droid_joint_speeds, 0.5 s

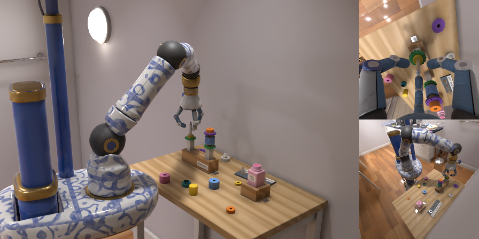R joints 0 38 51 91 -33 64 94, 471 289 149, 3 3 -100, 82 -58 1, 39, tips 0 -29 133, 23 13 133, -24 13 132. Torso joints 513. Base. Camera -187 -1230 725, 35 88 -31, 93 -37 0

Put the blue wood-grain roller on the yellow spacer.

[0.91, -0.76, 0.41, 0.66, 0.35, -0.61, -0.37, 0.65, 0.000, 0.000, 0.000, 0.000, 0.000, 0.000, 0.000, 0.000, 0.000, 0.000, 0.000, 0.000, 0.000]
